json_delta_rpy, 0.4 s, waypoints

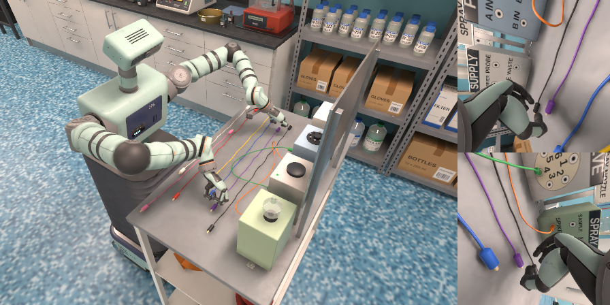R 510 -99 33, 0 -50 -87, 100 0 0, 12, tips 14 22 90, 15 57 91, 5 36 62. L 506 433 35, 0 51 -86, -100 0 0, 12, tips 15 -22 90, 14 -57 92, 5 -37 62. Base. Camera 886 -606 864, -39 62 -68, 84 54 1

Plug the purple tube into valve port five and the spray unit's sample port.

{"right": {"position": {"x": -0.1, "y": 0.1, "z": -25.2}, "grip": 0.16, "thumb": {"thumb_x": 0.3, "thumb_y": -0.2, "thumb_z": 0.0}, "index": {"index_x": -0.3, "index_y": -0.9, "index_z": -0.1}, "middle": {"middle_x": 0.0, "middle_y": 0.0, "middle_z": 0.1}}, "left": {"position": {"x": 1.1, "y": -2.1, "z": -26.9}, "rotation": {"roll": -0.1, "pitch": 0.1, "yaw": 0.9}, "thumb": {"thumb_x": 0.4, "thumb_y": -0.6, "thumb_z": 0.0}, "index": {"index_x": 0.1, "index_y": 0.3, "index_z": -0.1}, "middle": {"middle_x": 0.0, "middle_y": 0.2, "middle_z": -0.1}}}
